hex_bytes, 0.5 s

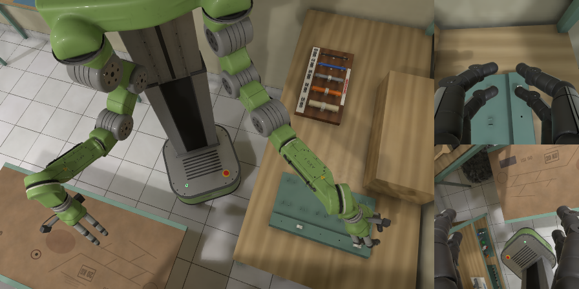R -507 957 142, 6 95 -29, -84 21 51, 126, tips 18 -74 147, 18 74 147, -18 74 147, -18 -74 147. L 422 966 112, 61 75 -27, -41 0 -91, 22, tips 18 19 147, 18 -19 147, -18 -19 147, -18 20 146. Base. Camera 1094, -6 91 41, 100 7 0

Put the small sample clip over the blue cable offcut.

8048028038008008000008008008008008008008008008008008008007A594292188483D775D38800800800800800800800800800800800800800800800
